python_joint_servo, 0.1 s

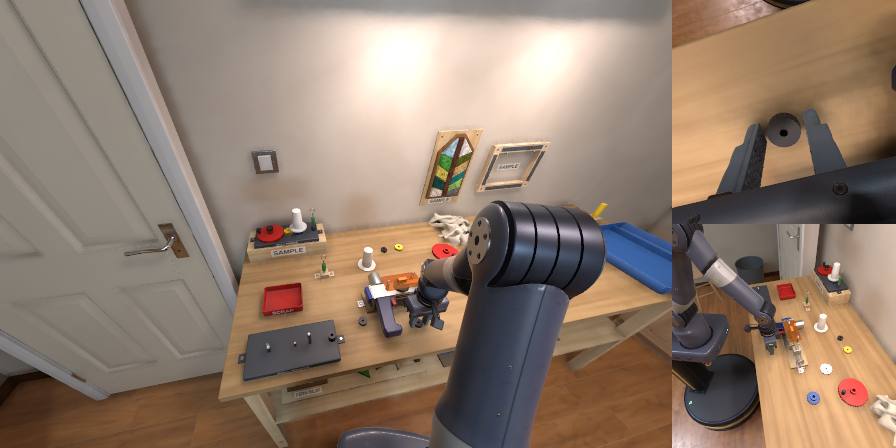R joints 5 35 103 0 42 -24, 444 -36 837, 0 0 -100, -33 94 0, 35. Torso joints 460. Base. Camera 27 166 1501, 80 12 -59, 14 -99 0
arm.servo_j([0.093, 0.607, 1.804, -0.006, 0.728, -0.427])
arm.gripper.move(0.035)
torso.move(0.460)
base.move(0.000, 0.000, 0.000)

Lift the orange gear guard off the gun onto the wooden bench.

arm.servo_j([0.095, 0.591, 1.802, -0.006, 0.746, -0.430])
